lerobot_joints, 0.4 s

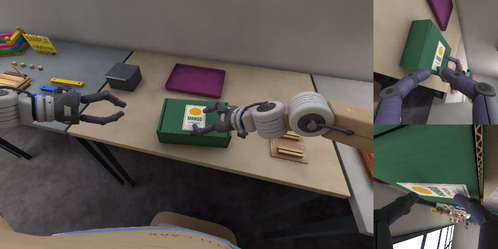R joints 76 22 -91 100 -30 -23 -17, 457 49 92, 38 69 -61, -92 34 -19, 51, tips 0 -34 146, 0 34 147. L joints 100 99 -113 135 -19 5 -106, 367 278 177, 58 -66 -47, 31 -35 88, 16, tips 0 16 146, 0 -16 147. Torso joints 444. Base. Head 13 52. Camera 98 19 525, 59 13 -80, 22 -97 0
{"right_j1.pos": 76.3, "right_j2.pos": 21.7, "right_j3.pos": -91.2, "right_j4.pos": 99.9, "right_j5.pos": -30.3, "right_j6.pos": -22.6, "right_j7.pos": -16.8, "right_grip.pos": 40, "right_thumb_x.pos": 0.0, "right_thumb_y.pos": -33.7, "right_thumb_z.pos": 145.8, "right_index_x.pos": 0.0, "right_index_y.pos": 33.9, "right_index_z.pos": 146.6, "left_j1.pos": 99.6, "left_j2.pos": 98.6, "left_j3.pos": -113.1, "left_j4.pos": 135.4, "left_j5.pos": -19.5, "left_j6.pos": 5.3, "left_j7.pos": -106.4, "left_grip.pos": 12, "left_thumb_x.pos": 0.0, "left_thumb_y.pos": 16.3, "left_thumb_z.pos": 145.6, "left_index_x.pos": 0.0, "left_index_y.pos": -16.0, "left_index_z.pos": 146.6, "t1.pos": 443.7, "forward.pos": 0.0, "left.pos": 0.0, "turn_left.pos": 0.0, "pan.pos": 12.9, "tilt.pos": 52.5}

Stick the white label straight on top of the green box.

{"right_j1.pos": 80.0, "right_j2.pos": 30.3, "right_j3.pos": -87.4, "right_j4.pos": 109.4, "right_j5.pos": -36.6, "right_j6.pos": -21.2, "right_j7.pos": -9.3, "right_grip.pos": 41, "right_thumb_x.pos": 0.0, "right_thumb_y.pos": -34.0, "right_thumb_z.pos": 145.8, "right_index_x.pos": 0.0, "right_index_y.pos": 34.1, "right_index_z.pos": 146.4, "left_j1.pos": 99.5, "left_j2.pos": 98.6, "left_j3.pos": -113.1, "left_j4.pos": 135.4, "left_j5.pos": -19.4, "left_j6.pos": 5.3, "left_j7.pos": -106.4, "left_grip.pos": 12, "left_thumb_x.pos": 0.0, "left_thumb_y.pos": 16.3, "left_thumb_z.pos": 145.7, "left_index_x.pos": 0.0, "left_index_y.pos": -16.1, "left_index_z.pos": 146.6, "t1.pos": 443.8, "forward.pos": 0.0, "left.pos": -0.1, "turn_left.pos": 0.0, "pan.pos": 12.8, "tilt.pos": 52.5}
